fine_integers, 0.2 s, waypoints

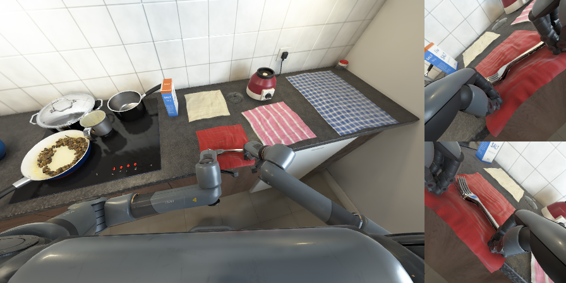R 442 -179 917, 3 1 -100, 94 34 3, 0, tips 16 46 124, 24 51 125, 6 49 125, -13 48 121. L 410 -9 916, 5 -1 -100, -100 -5 -4, 0, tips 15 -48 122, 24 -53 125, 6 -52 124, -13 -47 121. Base. Head -2 55. Camera 121 -2 1520, 57 -2 -82, -3 -100 0
44165,-17869,91652,17956,25549,455,0,1552,4597,12354,2384,5134,12521,560,4878,12503,-1262,4773,12108,41050,-900,91607,-22567,21478,-596,0,1545,-4818,12184,2404,-5341,12482,560,-5205,12439,-1260,-4750,12110,0,0,0,-334,9612

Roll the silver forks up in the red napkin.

44150,-17897,91464,17976,25574,437,0,2216,8194,10444,2181,2804,11407,560,3745,11853,-1307,4762,12109,41032,-895,91398,-22554,21495,-536,0,2235,-7795,10496,2207,-3263,11476,560,-4189,11874,-1295,-4739,12111,-6,0,-1,-327,9611
